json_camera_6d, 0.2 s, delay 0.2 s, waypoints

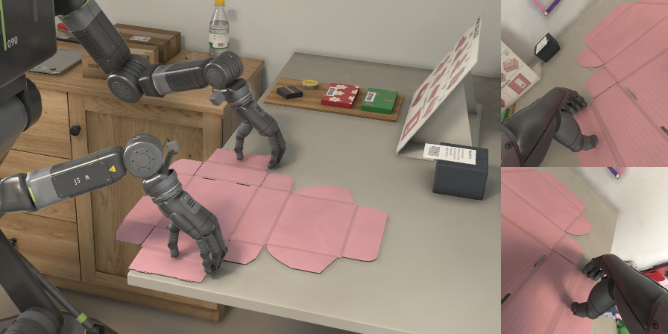R -105 167 1463, -11 88 47, 96 22 -19, 60, tips 15 9 124, 21 84 125, 4 84 125, -12 85 122, -27 87 109. L 13 -19 1834, -12 87 47, -96 -23 19, 60, tips 15 -9 124, 21 -85 125, 4 -85 125, -12 -85 122, -27 -87 109. Base. Camera 1680, 4 -89 -46
{"right": {"position": [-0.105, 0.167, 1.463], "rotation": [0.272, -0.429, 0.861, 0.956, 0.222, -0.191], "gripper": 0.060, "thumb": [0.015, 0.009, 0.124], "index": [0.021, 0.084, 0.125], "middle": [0.004, 0.084, 0.125], "ring": [-0.012, 0.085, 0.122], "little": [-0.027, 0.087, 0.109]}, "left": {"position": [0.013, -0.019, 1.834], "rotation": [-0.270, 0.430, -0.862, -0.956, -0.227, 0.186], "gripper": 0.060, "thumb": [0.015, -0.009, 0.124], "index": [0.021, -0.085, 0.125], "middle": [0.004, -0.085, 0.125], "ring": [-0.012, -0.085, 0.122], "little": [-0.027, -0.087, 0.109]}, "base": [0.000, 0.000, 0.000]}

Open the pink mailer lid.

{"right": {"position": [-0.131, 0.162, 1.470], "rotation": [0.262, -0.432, 0.863, 0.957, 0.231, -0.175], "gripper": 0.060, "thumb": [0.015, 0.009, 0.124], "index": [0.021, 0.084, 0.125], "middle": [0.004, 0.085, 0.125], "ring": [-0.012, 0.085, 0.122], "little": [-0.028, 0.087, 0.109]}, "left": {"position": [-0.011, -0.024, 1.841], "rotation": [-0.263, 0.434, -0.862, -0.958, -0.228, 0.177], "gripper": 0.061, "thumb": [0.015, -0.009, 0.124], "index": [0.021, -0.084, 0.125], "middle": [0.004, -0.085, 0.125], "ring": [-0.012, -0.085, 0.122], "little": [-0.028, -0.087, 0.109]}, "base": [0.000, 0.000, 0.000]}
